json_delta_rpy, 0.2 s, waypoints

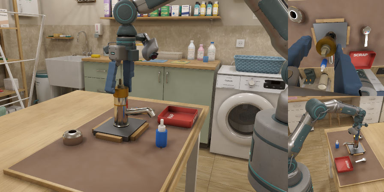R 548 345 162, 0 0 -100, -11 -99 0, 66. Camera 49 972 354, 54 -80 -26, -83 -56 1

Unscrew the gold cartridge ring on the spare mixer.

{"arm": {"position": {"x": -3.0, "y": -0.7, "z": -2.5}, "rotation": {"roll": -0.1, "pitch": 0.1, "yaw": -5.2}}}
